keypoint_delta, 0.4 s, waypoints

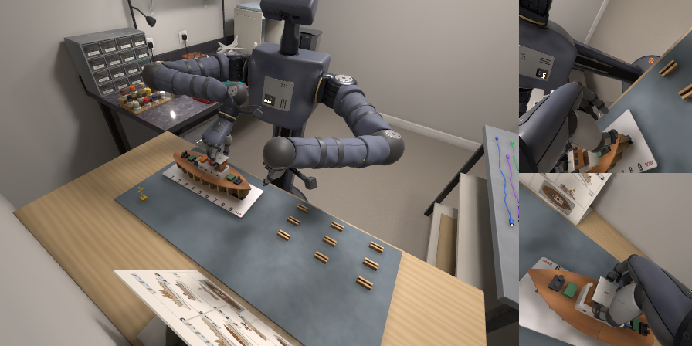R -105 516 620, -2 100 -3, -55 -4 -83, 22, tips 16 22 124, 15 71 125, 7 45 63, -10 42 56, -22 42 50. L 61 510 534, -34 93 17, -50 -3 -86, 18, tips 15 -24 124, 15 -70 126, 7 -43 74, -10 -40 66, -22 -40 60. Base. Camera 671, 4 67 74, 100 -6 0

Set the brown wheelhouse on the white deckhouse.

R502505500489500488507501512t501514497i502487497m500500500r500499501l501498501 L500500499497500498502501505t500501500i500500500m500500500r500500500l500500500 B500500500
